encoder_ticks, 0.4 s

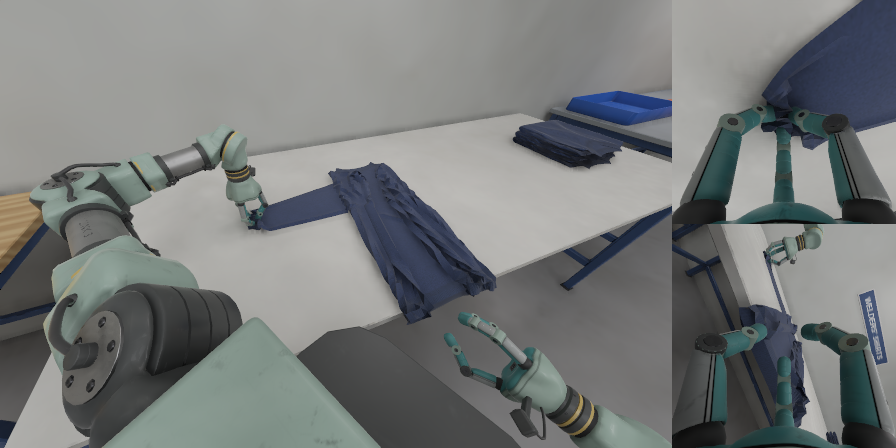R joints 32 49 -59 121 -50 26 138, 377 -12 48, 12 99 0, 76 -10 64, 45, tips 0 -31 147, 26 15 146, -27 15 146. L joints 122 96 -121 99 -130 112 -53, 317 595 16, 0 0 -100, 94 -35 0, 12, tips 0 12 146, 13 -8 146, -13 -8 146. Torso joints 263. Base. Head 41 43. Camera 86 55 484, 55 48 -68, 65 -76 0
2407,2609,1374,3422,1484,2344,3618,45,0,-31,147,26,15,146,-27,15,146,3436,3144,673,3175,574,3319,1441,12,0,12,146,13,-8,146,-13,-8,146,263,0,0,2048,2509,2537

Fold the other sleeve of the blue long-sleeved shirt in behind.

2409,2609,1373,3422,1483,2343,3619,46,0,-31,146,27,15,147,-27,16,146,3433,3138,666,3172,583,3307,1450,0,0,6,146,7,-4,146,-9,-5,146,263,0,0,2048,2509,2537
